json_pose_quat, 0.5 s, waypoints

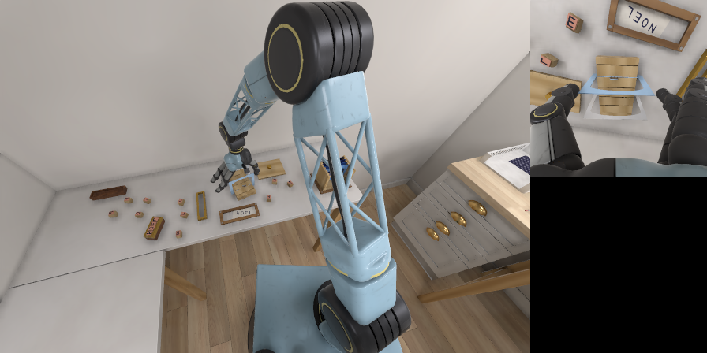R 584 337 111, 0 0 -100, -47 88 0, 137, tips 0 -81 176, 30 119 162, 0 79 178, -30 124 158. Camera 16 206 825, 63 2 -78, 3 -100 0
{"arm": {"position": [0.584, 0.337, 0.111], "rotation": [0.002, 0.241, -0.971, 0.000], "gripper": 0.137, "thumb": [0.000, -0.081, 0.176], "index": [0.030, 0.119, 0.162], "middle": [0.000, 0.079, 0.178], "ring": [-0.030, 0.124, 0.158]}}

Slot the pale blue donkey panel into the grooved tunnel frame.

{"arm": {"position": [0.584, 0.337, 0.112], "gripper": 0.129, "thumb": [0.000, -0.076, 0.176], "index": [0.030, 0.125, 0.157], "middle": [0.000, 0.075, 0.178], "ring": [-0.030, 0.125, 0.157]}}
